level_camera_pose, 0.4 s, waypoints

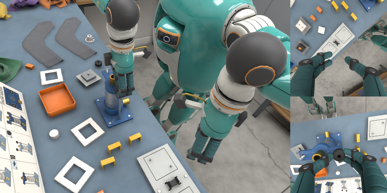R -20 451 426, 1 100 0, 42 0 -91, 22, tips 0 -20 144, 12 19 146, -12 18 146. L 165 387 216, 0 100 1, 32 -1 95, 30, tips 0 24 145, 12 -24 147, -12 -24 147. Base. Camera 629, 9 75 66, 99 -12 0
R495613356501600500542500409022t500500500i500500500m500500500 L541597304500600501532499595030t500500500i500500500m500500500 B500500500

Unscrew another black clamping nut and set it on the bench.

R495612356500600500597500475007t500531484i500475489m500476490 L541597304500600500532500595031t500501500
